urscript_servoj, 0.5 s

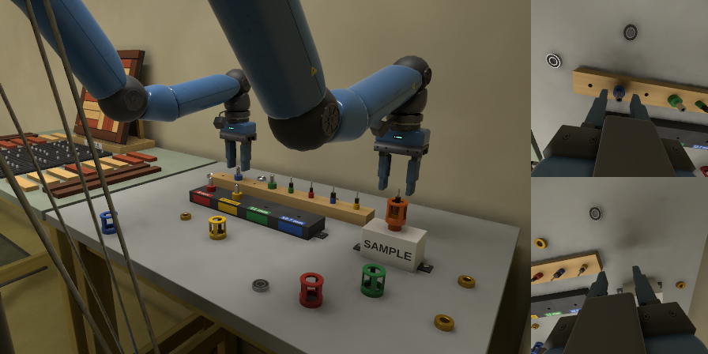R joints 7 26 79 0 -105 -7, 583 -277 952, 0 0 -100, 0 -100 0, 46. L joints -5 25 75 0 -100 5, 583 168 922, 0 0 -100, 0 -100 0, 42. Torso joints 777. Base. Camera -171 -516 1203, 75 59 -30, 61 -79 0
servoj([0.1205, 0.4485, 1.3811, -0.0018, -1.8306, -0.1203]) # right
rq_move(129) # right
servoj([-0.0933, 0.4342, 1.3074, 0.0008, -1.7438, 0.0938]) # left
rq_move(142) # left
set_torso([0.777])
set_base([0.000, 0.000, 0.0000])

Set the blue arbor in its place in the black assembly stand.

servoj([-0.0932, 0.4304, 1.2309, 0.0008, -1.6625, 0.0936]) # left
